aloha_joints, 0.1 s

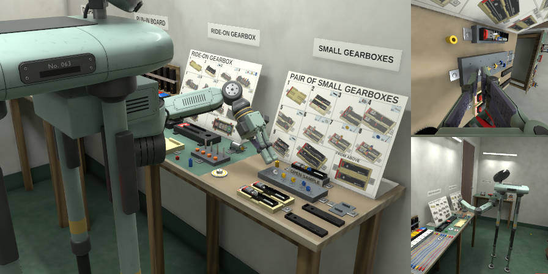R joints -72 79 81 108 61 77 -34, 680 -16 60, -1 -71 -71, 0 -71 71, 6. Torso joints 609. Base. Camera -261 -836 628, 59 71 -37, 77 -64 -1
[-1.252, 1.372, 1.406, 1.878, 1.062, 1.340, -0.589, 0.05, 0.609, 0.000, 0.000, 0.000]

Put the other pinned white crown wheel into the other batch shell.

[-1.226, 1.362, 1.426, 1.871, 1.090, 1.313, -0.591, 0.07, 0.609, 0.000, 0.000, 0.000]
